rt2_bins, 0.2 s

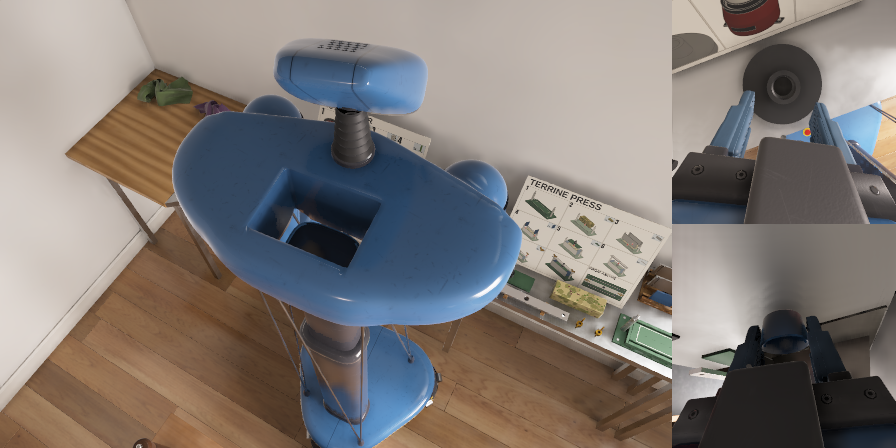R 529 -259 28, -14 -50 -85, 96 -29 1, 46. L 383 191 89, 31 -21 -93, -56 -83 0, 60. Base. Camera -506 -278 1549, 45 28 -85, 44 -89 -6

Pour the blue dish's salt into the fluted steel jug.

0 128 128 122 128 128 128 157 128 128 128 128 128 128 94 128 128 128
